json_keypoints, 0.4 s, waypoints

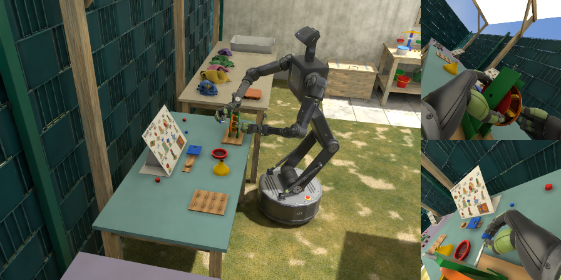R 614 39 123, 21 92 -33, 97 -25 -7, 8, tips 15 34 124, 24 56 125, 7 57 125, -10 43 56, -22 42 51. L 505 98 115, 93 -35 6, -31 -87 -38, 82, tips 16 3 124, 23 -95 126, 6 -95 125, -10 -43 56, -22 -42 51. Base. Camera 1016 2191 1282, -13 -85 -52, -99 14 2
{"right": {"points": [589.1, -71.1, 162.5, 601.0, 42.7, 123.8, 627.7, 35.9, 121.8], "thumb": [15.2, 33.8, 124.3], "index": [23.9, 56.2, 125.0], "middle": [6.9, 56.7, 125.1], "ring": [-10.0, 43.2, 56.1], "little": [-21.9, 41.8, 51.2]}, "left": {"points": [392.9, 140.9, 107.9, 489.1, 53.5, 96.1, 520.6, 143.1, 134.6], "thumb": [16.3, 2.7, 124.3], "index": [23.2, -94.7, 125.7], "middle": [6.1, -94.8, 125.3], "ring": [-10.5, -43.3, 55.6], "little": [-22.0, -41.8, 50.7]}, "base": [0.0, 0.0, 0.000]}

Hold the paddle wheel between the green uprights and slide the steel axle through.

{"right": {"points": [586.7, -69.3, 162.6, 602.1, 43.6, 123.6, 621.4, 38.7, 122.2], "thumb": [17.2, 48.1, 119.6], "index": [22.0, 49.4, 123.1], "middle": [6.0, 49.0, 121.4], "ring": [-10.1, 43.5, 55.9], "little": [-21.2, 41.0, 51.8]}, "left": {"points": [392.9, 140.9, 108.0, 491.4, 60.0, 99.2, 518.3, 136.6, 132.1], "thumb": [18.9, -41.5, 120.3], "index": [22.2, -68.6, 125.4], "middle": [6.3, -74.0, 123.0], "ring": [-10.7, -43.6, 55.3], "little": [-21.5, -41.8, 50.7]}, "base": [0.0, 0.2, 0.000]}
